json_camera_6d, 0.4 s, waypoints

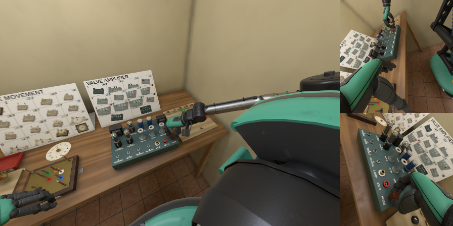R 15 119 606, -1 74 67, -90 -30 31, 13, tips 11 33 123, 24 60 125, 6 61 124, -10 43 56, -22 42 51. L -384 298 298, -1 73 68, -62 53 -58, 96, tips 15 12 123, 21 -106 124, 4 -106 125, -13 -107 122, -28 -104 102. Base. Head -37 42. Camera 588, 1 -73 -68
{"right": {"position": [0.015, 0.119, 0.606], "rotation": [-0.431, 0.606, -0.669, -0.902, -0.297, 0.312], "gripper": 0.013, "thumb": [0.011, 0.033, 0.123], "index": [0.024, 0.060, 0.125], "middle": [0.006, 0.061, 0.124], "ring": [-0.010, 0.043, 0.056], "little": [-0.022, 0.042, 0.051]}, "left": {"position": [-0.384, 0.298, 0.298], "rotation": [0.787, 0.424, -0.448, -0.617, 0.530, -0.581], "gripper": 0.096, "thumb": [0.015, 0.012, 0.123], "index": [0.021, -0.106, 0.124], "middle": [0.004, -0.106, 0.125], "ring": [-0.013, -0.107, 0.122], "little": [-0.028, -0.104, 0.102]}, "base": [0.000, 0.000, 0.000], "head": [-0.645, 0.733]}

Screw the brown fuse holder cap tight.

{"right": {"position": [0.015, 0.120, 0.606], "rotation": [-0.885, 0.308, -0.348, -0.465, -0.606, 0.645], "gripper": 0.000, "thumb": [0.019, 0.051, 0.117], "index": [0.022, 0.050, 0.122], "middle": [0.005, 0.053, 0.121], "ring": [-0.010, 0.042, 0.056], "little": [-0.021, 0.041, 0.051]}, "left": {"position": [-0.384, 0.298, 0.298], "rotation": [0.787, 0.424, -0.448, -0.617, 0.531, -0.581], "gripper": 0.096, "thumb": [0.015, 0.012, 0.123], "index": [0.021, -0.106, 0.124], "middle": [0.004, -0.106, 0.125], "ring": [-0.013, -0.107, 0.122], "little": [-0.028, -0.104, 0.102]}, "base": [0.000, 0.000, 0.000], "head": [-0.645, 0.732]}
